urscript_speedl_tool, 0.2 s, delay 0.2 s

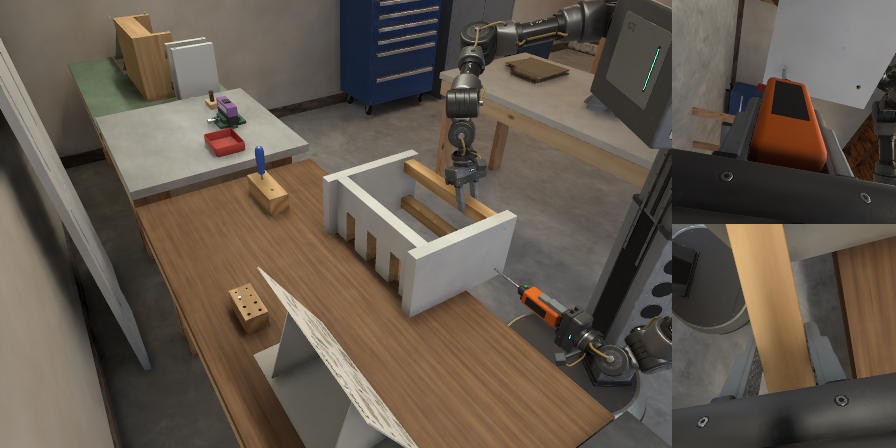R 372 767 1141, 16 95 -28, -86 0 -51, 38. L 525 906 880, -49 0 87, -2 -100 -1, 42. Base. Camera 937, -1 59 81, 100 1 0

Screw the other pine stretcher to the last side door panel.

speedl(in_tool([0.000, 0.000, 0.000, 0.00, 0.00, 0.00]), a=5) # right
rq_move(190) # right
speedl(in_tool([-0.002, -0.001, -0.048, 0.00, 0.00, 0.00]), a=5) # left
rq_move(181) # left
set_base([0.000, 0.000, 0.00])
